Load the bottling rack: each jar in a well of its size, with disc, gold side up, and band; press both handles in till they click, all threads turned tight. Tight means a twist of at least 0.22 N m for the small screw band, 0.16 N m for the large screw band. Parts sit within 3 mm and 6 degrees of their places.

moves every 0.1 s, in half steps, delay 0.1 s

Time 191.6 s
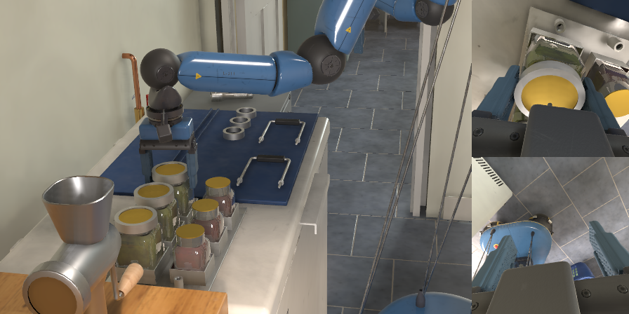C524 R578658781500600500561500580094e624608716 L464657563500600500600500490082e539604590

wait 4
L500500500
hold
L500500500
hold
hold
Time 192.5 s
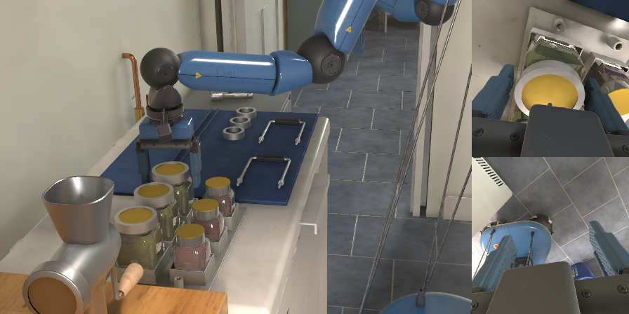C524 R579658781500600500561500580094e624608716 L464656563500600500600500490089e539604590

L500484500
L500468500500500500478
L502452506500496502500
L505446520500488502500
L511462555500468504500
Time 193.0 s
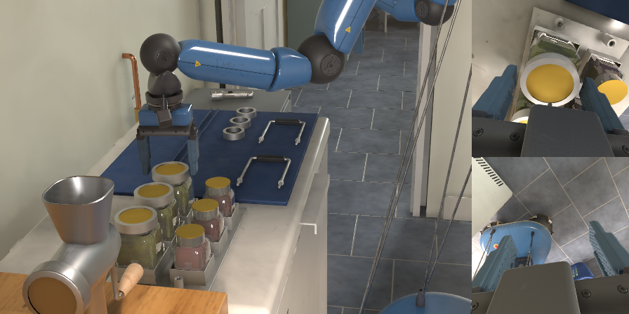C524 R578658781500600500561500580094e624608716 L464648564499600500600501493075e539604590

L517482589500448504500
L526500610502440502500
L528512614502438500500
L530516614502438498500
L532518614502440496500
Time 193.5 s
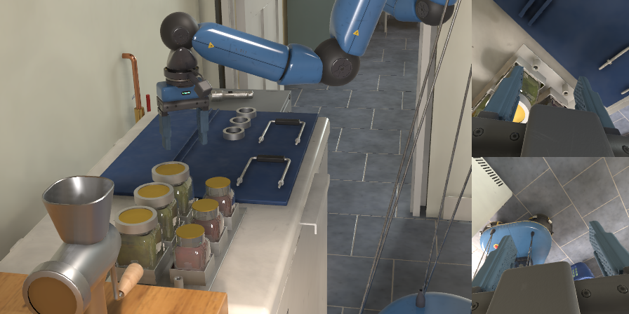C524 R579658781500600500561500580094e624608716 L470646590497600499590503543067e547608599

L532518614502440496500
L532518614502440498500
L532520614502440500500
L532518614502442500500
L532518614502442498500
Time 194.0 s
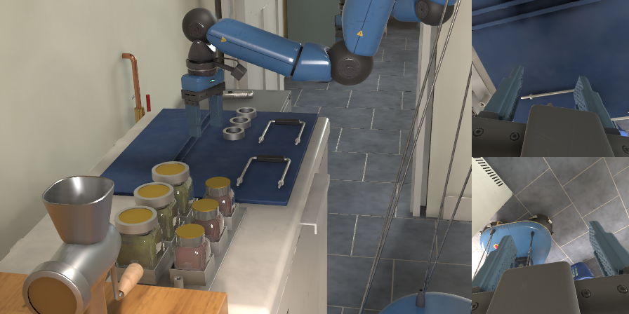C524 R578658781500600500561500580094e624608716 L479651622499600498552502585067e555611607

L532518614504440498500
L530520616504440500500
L530520614502440500500
L528520608502440500500
L527520596502444500500
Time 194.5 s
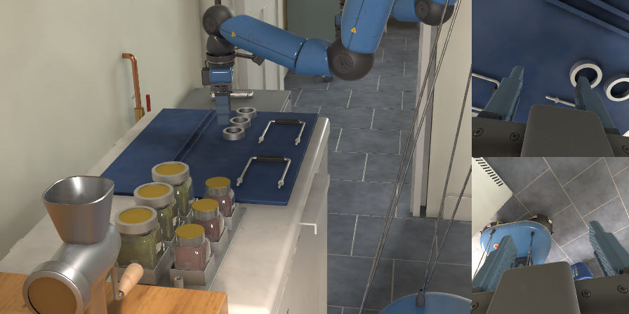C524 R579658781500600500561500580094e624608716 L488656654500600499497501600067e557611615

L520516569502458500500
L512512543502472500500
L505508520502486500500
hold
hold
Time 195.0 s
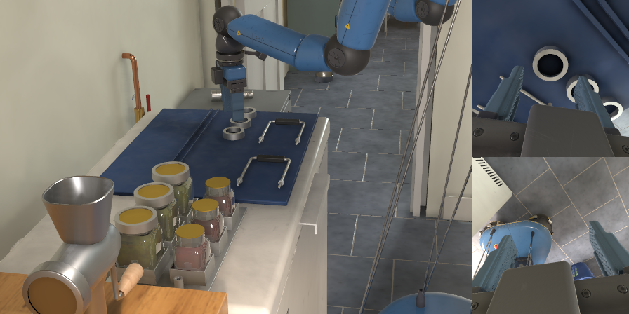C524 R579658781500600500561500580094e624608716 L492660667500600500468500595067e556610620

hold
L500510500
L500524500
L500536500
L498542498
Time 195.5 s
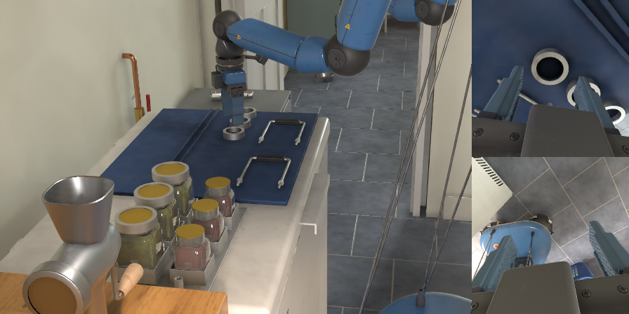C524 R579658781500600500561500580094e624608716 L491663667500600500468500595067e556610620

L500536498
L500528500
L500518500
L500510500500500500475
L500504500
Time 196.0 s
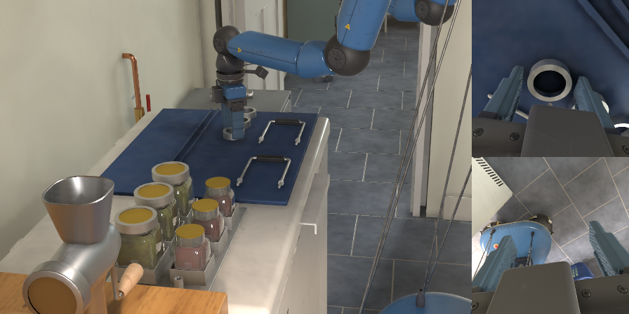C524 R578658781500600500561500580094e624608716 L491672667500600500468500595067e556610620

L500502500
hold
hold
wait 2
L500484498
L500468494500496500500
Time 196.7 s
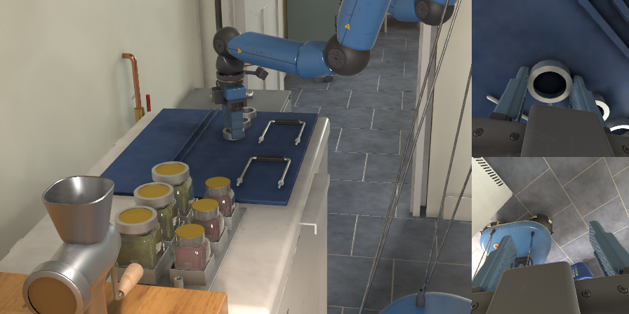C524 R579658781500600500561500580094e624608716 L491672667500600500468500595053e556610620

L500460468500476500500
L498460436498454500500
L495466408496438500500
L494472390494428500500
L493476381494424500500
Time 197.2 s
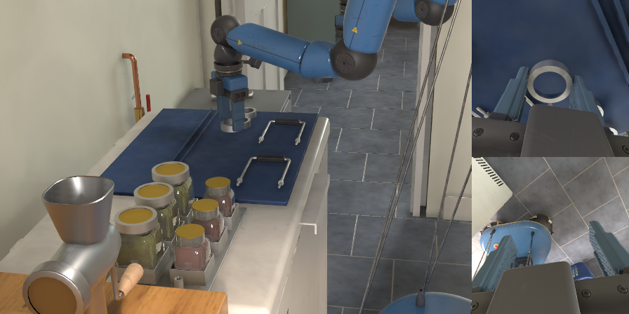C524 R579658781500600500561500580094e624608716 L491662654500600499440501580053e559611614

L493478379494426500500
L495480380494428502500
L493480381494428502500
L493480381496428502500
L493480379496428504500
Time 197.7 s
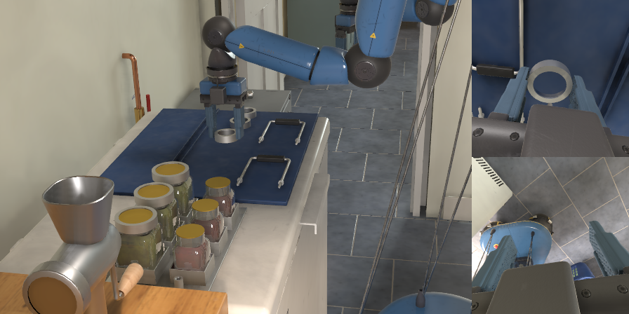C524 R579658781500600500561500580094e624608716 L489656621502600496402502521053e564613607

L493482379494428504500
L493480379494430504500
L493480379494430504500
L493482381496428506500
L491484381496428504500
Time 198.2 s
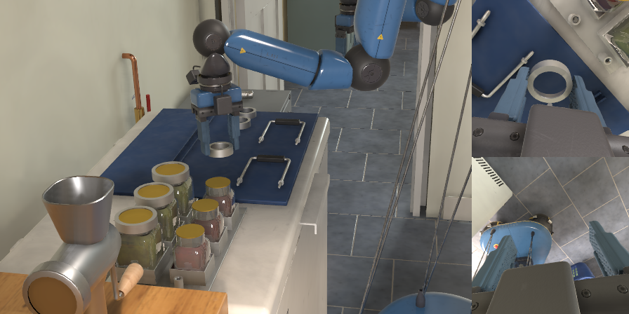C524 R579658781500600500561500580094e624608716 L487651588502600494411499454053e562612602

L489484379496430504500
L487486379498432504500
L485490379500432504500
L483492379500432504500
L483494379500434504500
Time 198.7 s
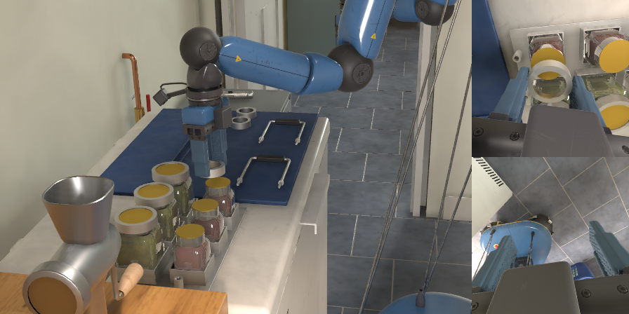C524 R579658781500600500561500580094e624608716 L484647555503600494459496409053e552609591

L483496381502434504500
L480498383502432504500
L482502389502432504500
L484508399502438504500
L488510425502452504500
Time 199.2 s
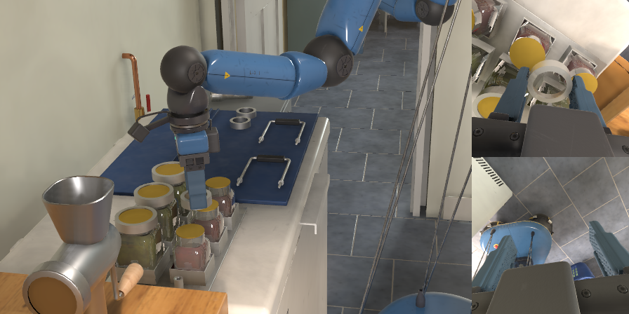C524 R579658781500600500561500580094e624608716 L479647523502600499523498403053e539600573

L492506456500470504500
L495502480500486502500
hold
hold
hold
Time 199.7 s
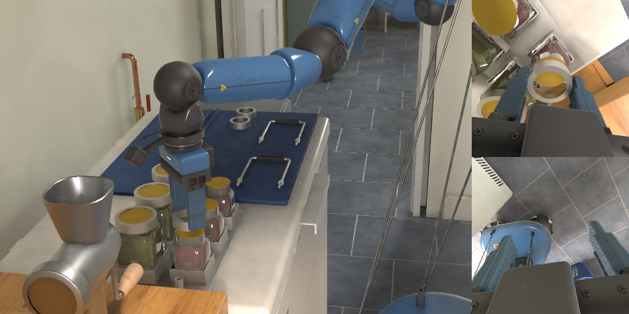C524 R579658781500600500561500580094e624608716 L477648511500600500548500412053e536594565

L500512500
L502522500
L502524500
L502522500498504500500
L500516500498526500500
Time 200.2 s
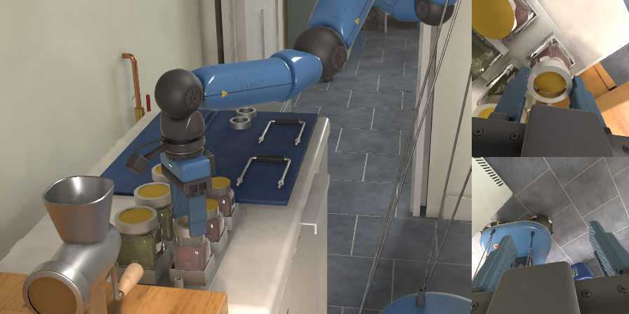C524 R578658781500600500561500580094e624608716 L477652511500600500547500412053e536594565

L500508500500554500500
L502506498500580500500
L502506498500598500500
L502506498500606500500
L502506498500606500500
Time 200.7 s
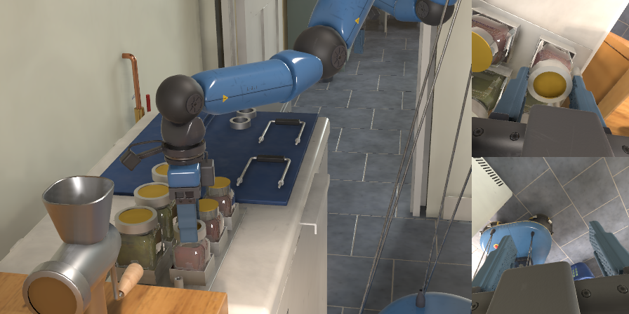C524 R579658781500600500561500580094e624608716 L477654511500600500491500400053e536594565

L500506498500606500500
L500506498500606500500
L500506498500606500500
L500506498500608500500
L500506500500608500500
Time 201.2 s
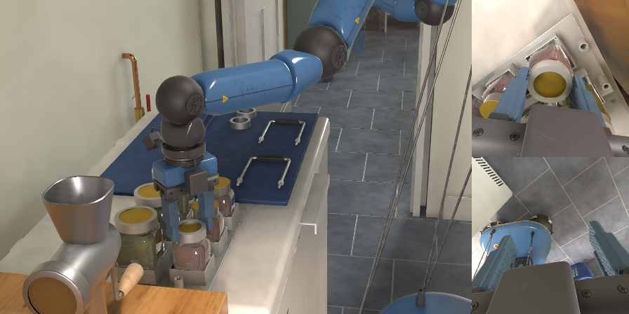C524 R579658781500600500561500580094e624608716 L477654511500600500411500455053e536594565

L500506500500606500500
L500506500500606500500
L500506500500606500500
L500506500500608500500
L500506500500608500500
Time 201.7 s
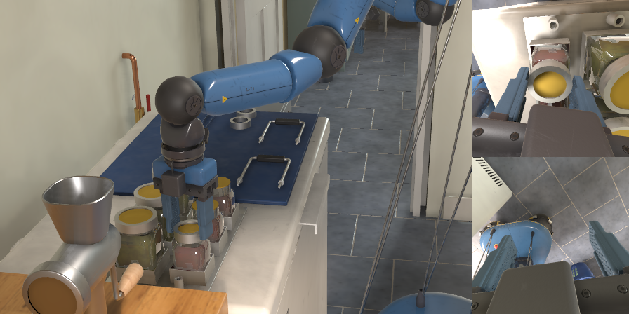C524 R579658781500600500561500580094e624608716 L477654511500600500415500553053e536594565

L500506500500606500500
L500506500500606500500
L500506500500606500500
L500506500500606500500
L500506500500606500500
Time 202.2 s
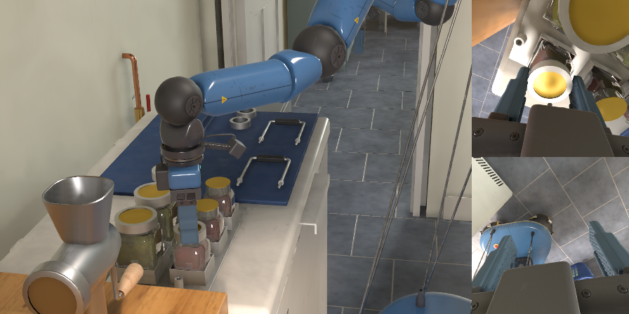C524 R579658781500600500561500580094e624608716 L477655511500600500501500600053e535594565

L500506500500606500500
L502506500500608500500
L502506500500608500500
L502506500500606500500
L502506500500606500500
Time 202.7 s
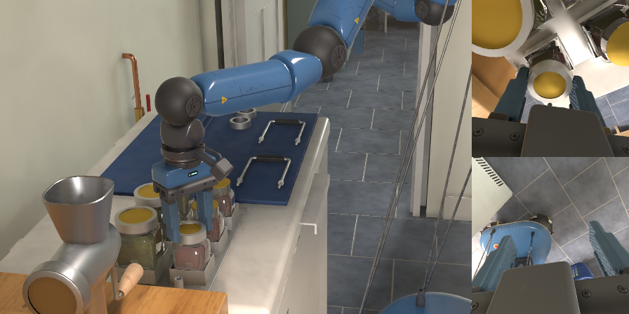C524 R579658781500600500561500580094e624608716 L477655512500600500586500551053e536594565

L502506500500606500500
L502506500500604500500
L502506500500588500500
L502504500500566500500
L502504500500538500500
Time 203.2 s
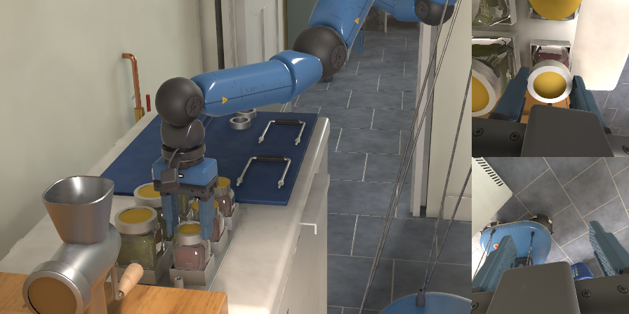C524 R579658781500600500561500580094e624608716 L477655512500600500591500459053e536594565

hold
hold
L500504500500500500510
hold
hold
hold
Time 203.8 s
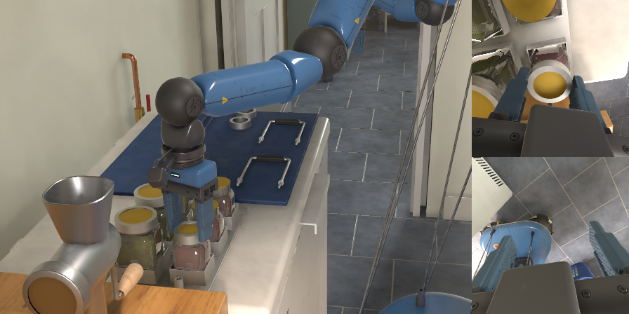C524 R579658781500600500561500580094e624608716 L477655512500600500583500445053e536594565

hold
hold
L502498500500496500500
L502498500500476500500
L500500500500452500500
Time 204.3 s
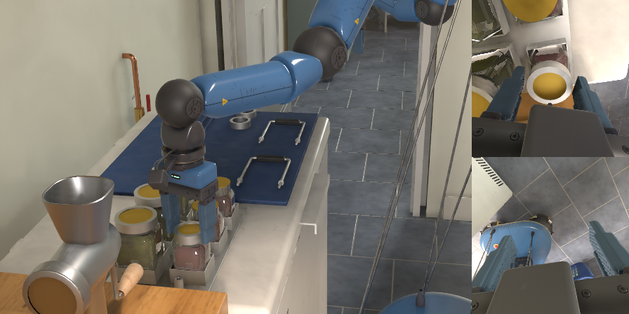C524 R578658781500600500561500580094e624608716 L477656511500600500586500448063e536594566

L498500500500426500500
L498500500500408500500
L500500500500402500500
L500498500500400500500
L500498500500400500500
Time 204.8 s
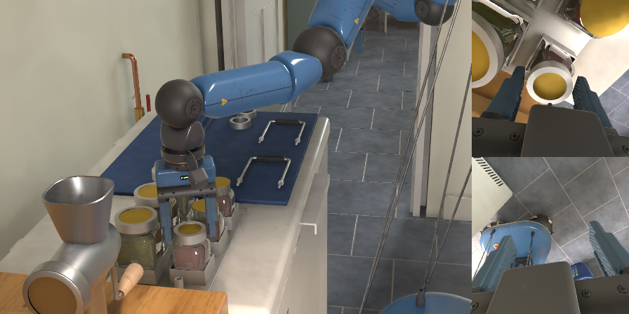C524 R578658781500600500561500580094e624608716 L477656511500600500597500525063e536594565

L500498500500400500500
L500500500500400500500
L498500498500400500500
L500500498500402500500
L500498500500402500500
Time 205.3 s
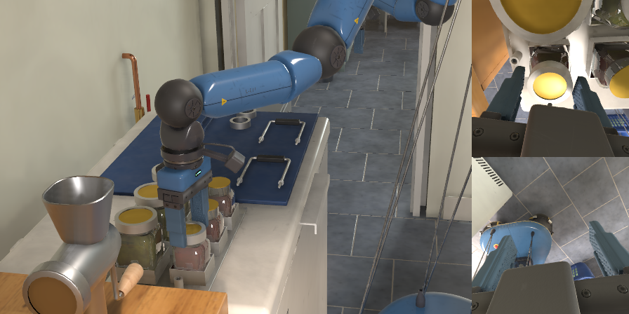C524 R579658781500600500561500580094e624608716 L477656511500600500534500594063e535594565

L500498500500400500500
L500498498500400500500
L502500498500400500500
L502500500500400500500
L500500500500400500500
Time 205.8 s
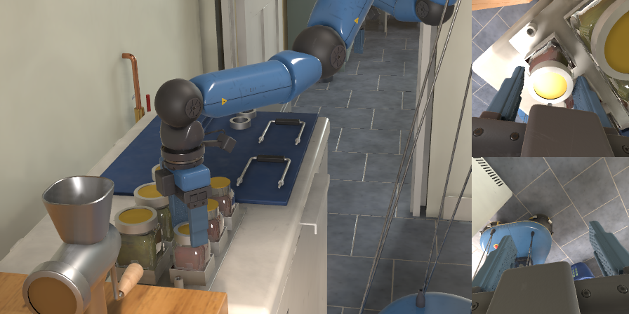C524 R579658781500600500561500580094e624608716 L477656511500600500442500582063e535594565

L500498500500404500500
L502498500500420500500
L502500502500440500478
L500500502500466502500
hold
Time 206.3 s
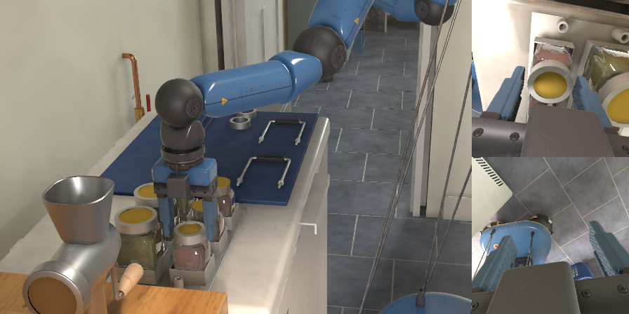C524 R579658781500600500561500580094e624608716 L477655511500600500402500521063e536594565

hold
hold
hold
L502500500500504498500
L502500500500524498500
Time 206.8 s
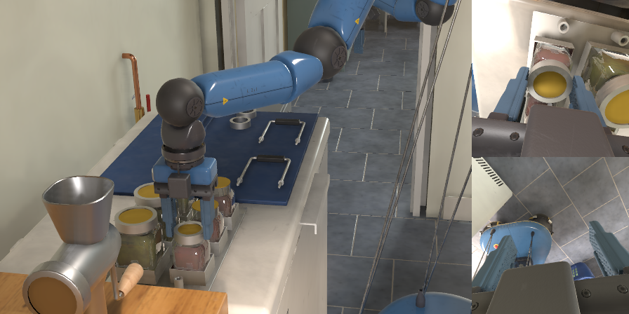C524 R579658781500600500561500580094e624608716 L477655511500600500402500520053e536594566

L502500500500548500500
L502500500500572500500
L502500500500590498500
L502500500500598498500
L502500500500600500500
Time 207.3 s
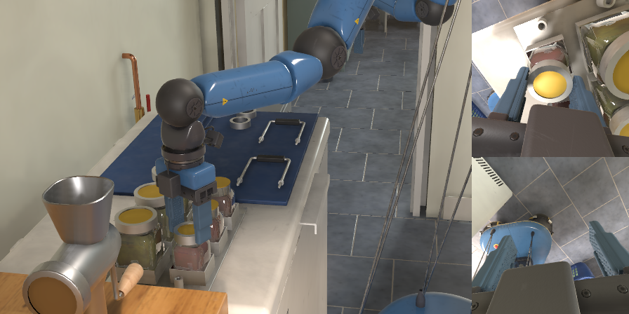C524 R578658781500600500561500580094e624608716 L477655511500600500432500574053e536594565

L502500500500600500500
L502500500500600500500
L502500500498600500500
L502500500498598500500
L500500500500598498500
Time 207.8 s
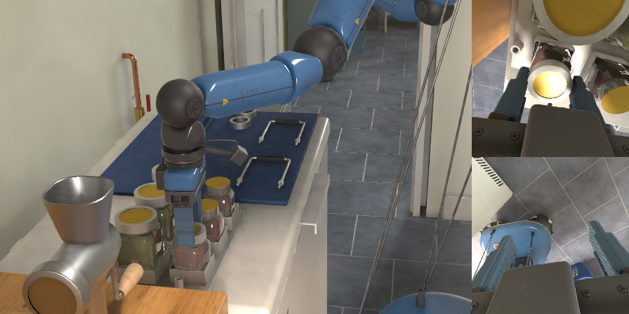C524 R578658781500600500561500580094e624608716 L477656511499600500522500598053e536594565

L500500500500598498500
L502500500500588500500
L502500500500576500500
L502500500500562500500
L502500500500552500500
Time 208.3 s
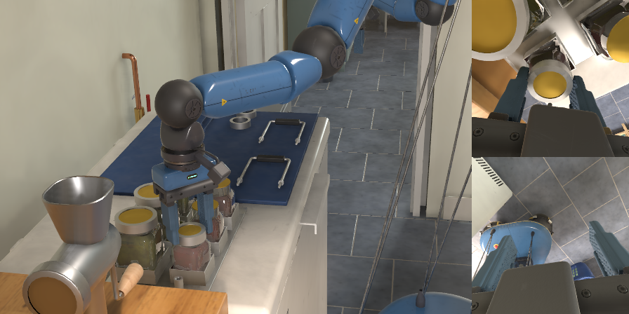C524 R578658781500600500561500580094e624608716 L477656511500600500587500550053e536594565

L502500502500552500500
L502500502500552500500
L502500502500552500500
L502500502500552500500
L502500502500548500500
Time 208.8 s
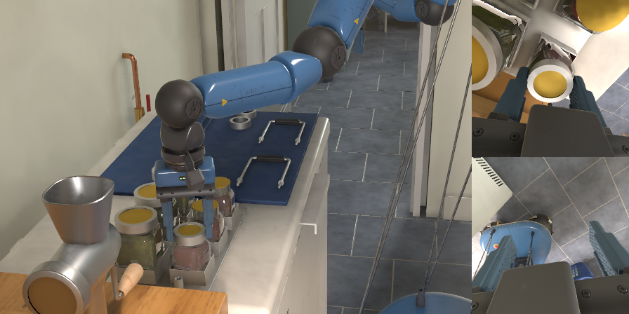C524 R578658781500600500561500580094e624608716 L477656511500600500600500505053e536594565

L502500502500542500500
L502500500500528500500
L502500500500514500500
L502500500500510500500
L502500500500508498500
